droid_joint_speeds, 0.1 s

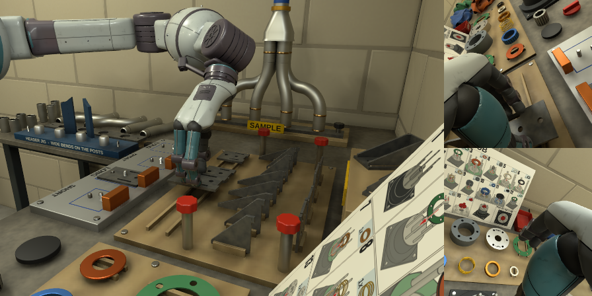R joints 138 60 -69 117 74 -106 70, 672 -297 322, 0 0 -100, 93 -36 0, 119, tips 21 -14 152, 30 130 154, 6 130 155. L joints -50 135 82 86 124 -61 -52, 801 144 54, -1 -1 -100, -10 99 -1, 38, tips 21 -30 154, 30 -85 155, 6 -91 155. Torso joints 323. Base. Camera 1069 -351 295, -38 87 -33, 91 40 2

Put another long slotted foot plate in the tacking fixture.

[0.00, 0.00, 0.00, 0.00, 0.00, 0.00, 0.00, 0.00, 0.000, 0.000, 0.000, 0.000, 0.000, 0.000, 0.000, 0.000, 0.000, 0.05, -0.07, 0.00, 0.08, 0.01, -0.03, 0.02, 0.81, 0.000, 0.000, 0.000, 0.000, 0.000, 0.000, 0.000, 0.000, 0.000, 0.000, 0.000, 0.000, 0.00]
